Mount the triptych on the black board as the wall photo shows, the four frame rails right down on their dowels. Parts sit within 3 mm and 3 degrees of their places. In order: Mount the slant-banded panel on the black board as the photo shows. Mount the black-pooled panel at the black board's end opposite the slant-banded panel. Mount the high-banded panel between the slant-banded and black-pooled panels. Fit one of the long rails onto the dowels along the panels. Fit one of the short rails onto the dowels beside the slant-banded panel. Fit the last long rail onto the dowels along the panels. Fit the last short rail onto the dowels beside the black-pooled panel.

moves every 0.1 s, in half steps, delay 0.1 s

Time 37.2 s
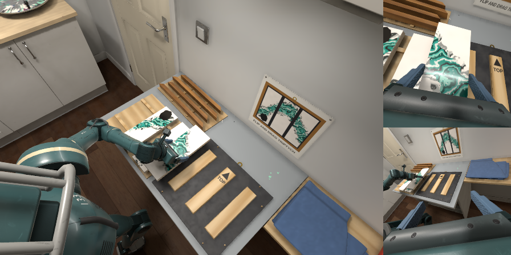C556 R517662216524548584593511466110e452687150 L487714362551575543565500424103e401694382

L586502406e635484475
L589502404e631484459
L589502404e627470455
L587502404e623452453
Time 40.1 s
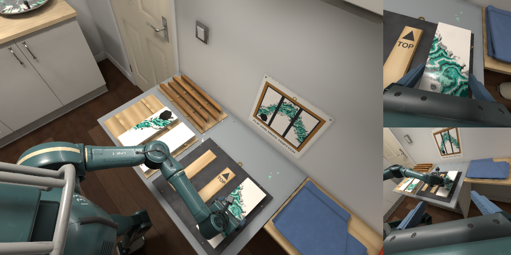C556 R517662216524548584593511466110e452687150 L540728305551575543564500423103e465671338

L500510500
L500512500
L500512500
L500512500
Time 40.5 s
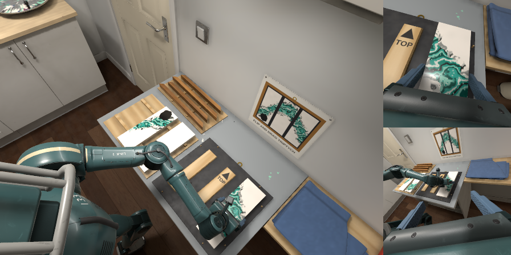C556 R517662216524548584593511466110e452687150 L540731305551575543564500423103e465672337

L500508500
L500502500
L500500500
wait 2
L500500500500500500510
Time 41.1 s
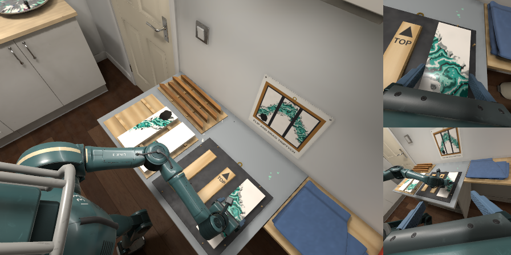C556 R517662216524548584593511466110e452687150 L540732305551575543564500423103e465672337

hold
hold
hold
L500494500
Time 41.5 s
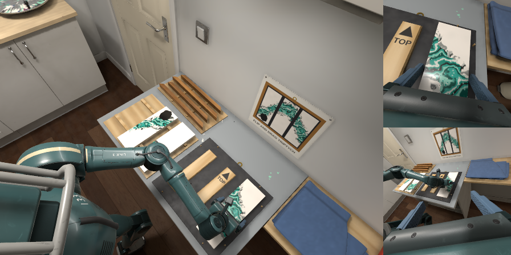C556 R517662216524548584593511466110e452687150 L540732305551575543564500423110e465672337

L500482500
L500462502
L500442502
L490436512496500504500
